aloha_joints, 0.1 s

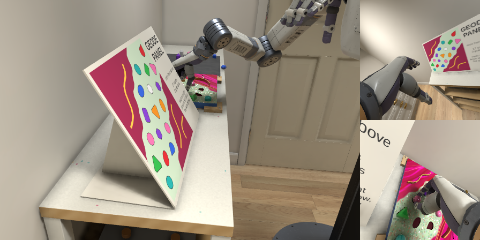R joints 2 42 -5 121 9 -94 62, 468 -403 895, 2 -2 -100, 70 -71 3, 9, tips 15 30 124, 15 61 125, 7 45 63, -10 43 56, -22 42 51. L joints 125 17 -97 143 -113 99 -53, 382 22 1162, 34 0 -94, -94 -2 -34, 96, tips 15 12 123, 21 -106 124, 4 -106 125, -13 -107 122, -28 -104 102. Torso joints 740. Base. Camera 832 470 1257, -34 -82 -45, -93 37 2
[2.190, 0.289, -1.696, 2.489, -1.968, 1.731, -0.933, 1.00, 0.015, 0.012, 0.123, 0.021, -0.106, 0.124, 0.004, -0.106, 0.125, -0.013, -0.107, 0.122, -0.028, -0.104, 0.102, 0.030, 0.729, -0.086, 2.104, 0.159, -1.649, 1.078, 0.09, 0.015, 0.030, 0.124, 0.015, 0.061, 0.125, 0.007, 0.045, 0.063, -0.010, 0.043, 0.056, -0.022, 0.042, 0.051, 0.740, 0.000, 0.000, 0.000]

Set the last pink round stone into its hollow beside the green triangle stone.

[2.190, 0.289, -1.696, 2.489, -1.968, 1.731, -0.933, 1.00, 0.015, 0.012, 0.123, 0.021, -0.106, 0.124, 0.004, -0.106, 0.125, -0.013, -0.107, 0.122, -0.028, -0.104, 0.102, 0.022, 0.725, -0.089, 2.098, 0.151, -1.637, 1.082, 0.00, 0.017, 0.041, 0.121, 0.017, 0.050, 0.122, 0.007, 0.045, 0.063, -0.010, 0.044, 0.055, -0.022, 0.042, 0.051, 0.740, 0.000, 0.000, 0.000]
